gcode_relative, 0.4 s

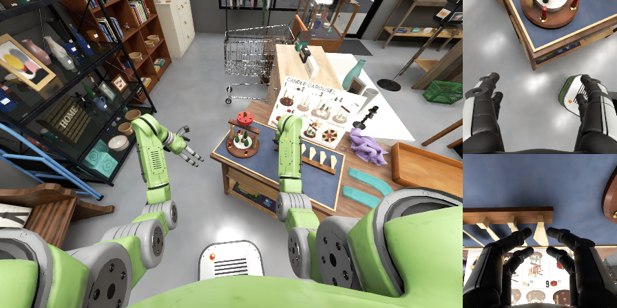R 614 -343 81, 38 -26 -89, 57 82 0, 22, tips 19 -20 146, 18 18 146, -18 19 146, -18 -19 146. L 560 142 128, 19 -42 -89, -88 -47 3, 126, tips 18 74 147, 18 -74 147, -18 -74 147, -18 74 147. Base. Camera 106 -7 738, 57 -6 -82, -10 -100 0

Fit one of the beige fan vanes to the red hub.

T1 G91 G1 X4.9 Y-0.6 Z-11.8 A0.0 B0.0 C-0.5 S22.5
